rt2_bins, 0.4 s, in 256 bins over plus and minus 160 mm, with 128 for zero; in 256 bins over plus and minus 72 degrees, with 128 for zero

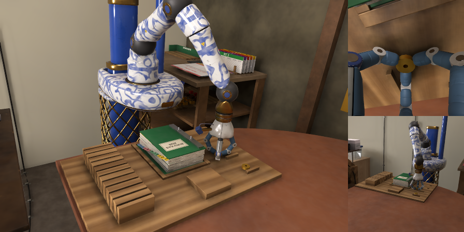R 507 99 17, 0 1 -100, -70 71 0, 22, tips 0 -20 132, 17 10 132, -16 9 132. Base. Camera 1111 -516 524, -77 51 -39, 53 84 6

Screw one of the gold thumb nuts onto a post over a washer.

0 126 124 155 128 128 134 242 128 128 128 127 127 128 129 128 127 128 128 128
